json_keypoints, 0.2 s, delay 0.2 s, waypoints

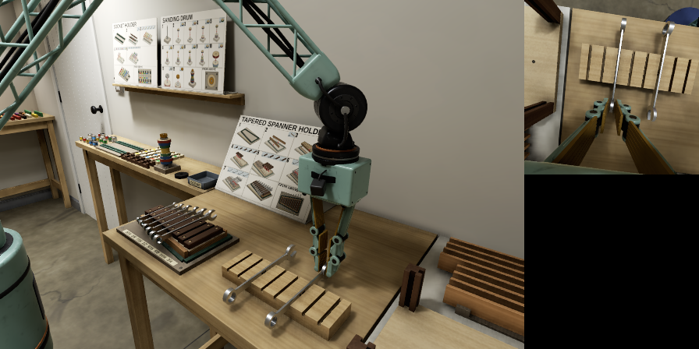R 558 -633 54, -1 0 -100, -1 100 0, 17. Base. Camera 12 -930 481, 70 62 -34, 66 -75 -1
{"arm": {"points": [558.6, -633.3, 173.9, 557.8, -651.3, 53.9, 557.6, -614.8, 53.9]}, "base": [0.0, 0.0, 0.000]}

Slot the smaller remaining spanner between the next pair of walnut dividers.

{"arm": {"points": [558.8, -631.6, 162.0, 557.5, -651.2, 42.2, 557.3, -614.6, 41.8]}, "base": [0.0, 0.2, 0.000]}
